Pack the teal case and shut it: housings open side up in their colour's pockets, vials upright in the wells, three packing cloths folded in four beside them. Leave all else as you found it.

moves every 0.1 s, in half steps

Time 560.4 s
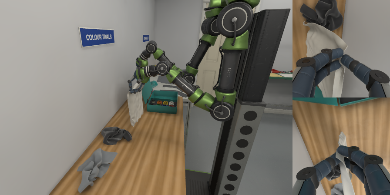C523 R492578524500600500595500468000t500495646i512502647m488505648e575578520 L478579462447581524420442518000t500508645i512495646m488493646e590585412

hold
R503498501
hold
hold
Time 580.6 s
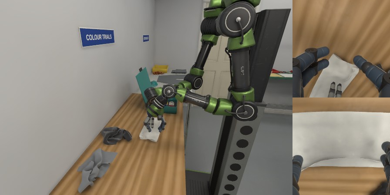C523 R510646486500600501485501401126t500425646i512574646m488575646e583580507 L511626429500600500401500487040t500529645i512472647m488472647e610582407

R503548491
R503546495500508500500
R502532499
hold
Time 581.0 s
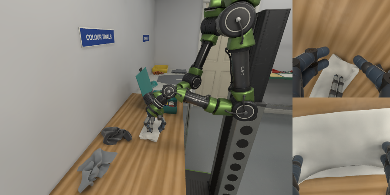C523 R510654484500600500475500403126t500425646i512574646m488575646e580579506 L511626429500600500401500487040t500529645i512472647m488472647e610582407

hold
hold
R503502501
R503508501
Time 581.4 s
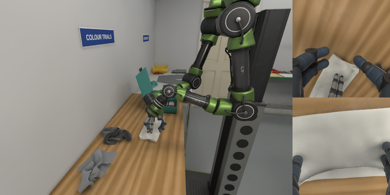C523 R510655484500600500475500403126t500425646i512574646m488575646e580579506 L511626429500600500401500487040t500529645i512472647m488472647e610582407

R503512501
R502512499
hold
hold
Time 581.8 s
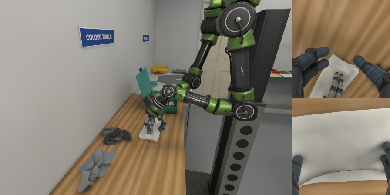C523 R510657484500600500475500403126t500425646i512574646m488575646e579578505 L511626429500600500401500487040t500529645i512472647m488472647e610582407

hold
R505500503500494500500
R508500504500486500500
R510500505500476500500
R512498505500468500500
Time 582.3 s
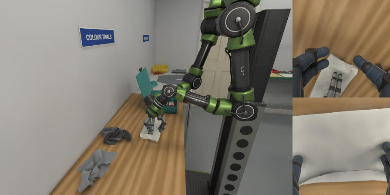C523 R510657484500600500482500402126t500425646i512574646m488575646e581579506 L511626429500600500401500487040t500529645i512472647m488472647e610582407

R513498506500464500500
R514498506500462500500
R514498506500462500500
R514500506500462500500
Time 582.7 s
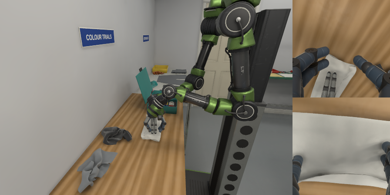C523 R512657485500600500501500400126t500425646i512574646m488575646e586581508 L511626429500600500401500487040t500529645i512472647m488472647e610582407

R514500506500462500500
R514500506500462500500
R514498506501462502500
R514500506501462502500
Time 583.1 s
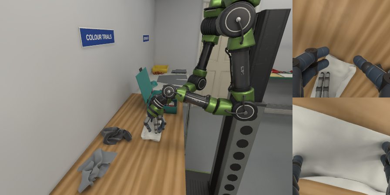C523 R514657486501600500526500403126t500425646i512574646m488575646e592583511 L511626429500600500401500487040t500529645i512472647m488472647e610582407

R514498506499462503500
R514498506498462501500
R514500506500462500500
R514500506500462500500
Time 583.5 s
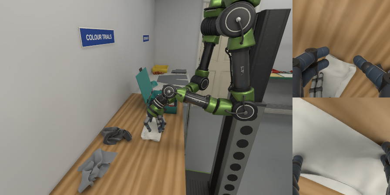C523 R517657487500600500547500412126t500425646i512574646m488575646e598584514 L511626429500600500401500487040t500529645i512472647m488472647e610582407

R514500506500462500500
R514498506500462500500
R514498506500462500500
R514498506501462502500
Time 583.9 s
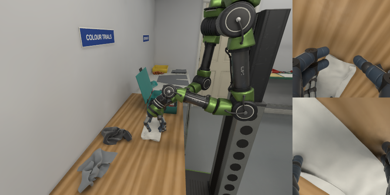C523 R518657488501600500564500423126t500425645i512574646m488575646e603585517 L511626429500600500401500487040t500529645i512472647m488472647e610582407

R514500506499462503500
R514500506498462501500
R514500506500462500500
R514498506500462500500
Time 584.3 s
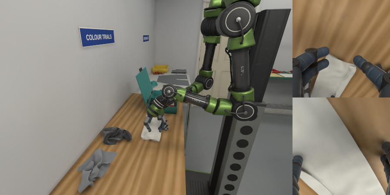C523 R521657489500600500581500442126t500425645i512574646m488575646e608585521 L511626429500600500401500487040t500529645i512472647m488472647e610582407

R514498504501462502500
R514498504498462501500
R514500506500462500500
R514500506500462500500
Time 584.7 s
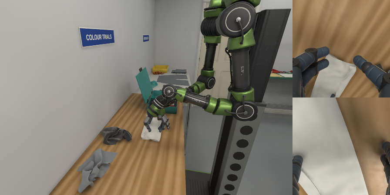C523 R523657490500600500592500462126t500425645i512574646m488575646e613585523 L511626429500600500401500487040t500529645i512472647m488472647e610582407

R512500505501468502500
R509498503499476503500
R507500502498486501500
hold
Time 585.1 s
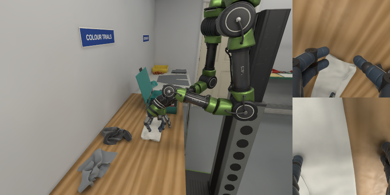C523 R524657490500600500597500476126t500425645i512574646m488575646e617585525 L511626429500600500401500487040t500529645i512472647m488472647e610582407

R502498499500498500500
hold
hold
hold
R497482499500504500500
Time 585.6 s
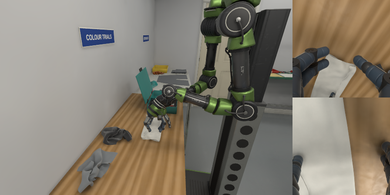C523 R524657490500600500598500478126t500425645i512574646m488575646e617585525 L511626429500600500401500487040t500529645i512472647m488472647e610582407

R492466496500510500500
R487466494500524500500
R486478494500536500500
R486492494500544500500
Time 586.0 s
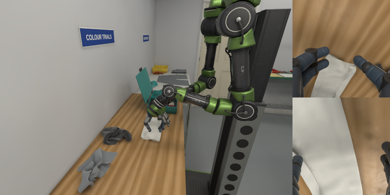C523 R522652489500600500593500464126t500425645i512574646m488575646e615585524 L511626429500600500401500487040t500529645i512472647m488472647e610582407

R487496494500548500500
R487498494500548500500
R487498494500548500500
R487498494500548500500
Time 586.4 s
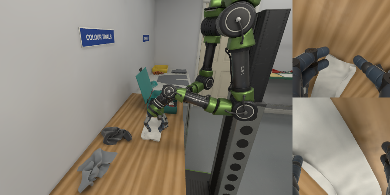C523 R520652488500600500579500439126t500425645i512574646m488575646e609585521 L511626429500600500401500487040t500529645i512472647m488472647e610582407

R487500494500548500500
R489500493502548499500
R487498494502548499500
R490498495500548500500
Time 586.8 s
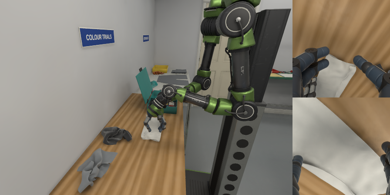C523 R517652487500600500558500419126t500425645i512574646m488575646e602585517 L511626429500600500401500487040t500529645i512472647m488472647e610582407

R488498495500548500500
R488498495500548500500
R487498494499548498500
R487500494499550498500
